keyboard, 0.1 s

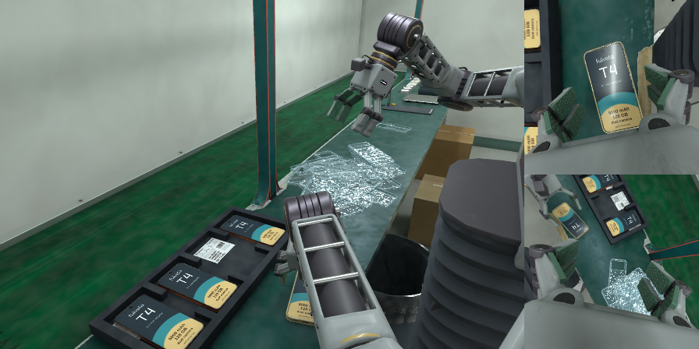R 197 267 832, -47 87 -15, -30 0 95, 104. L 92 515 582, 11 91 41, 96 1 -26, 104. Camera 565, -1 43 90, 100 2 0

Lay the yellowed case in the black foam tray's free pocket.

L> d1 f6 w3 x3
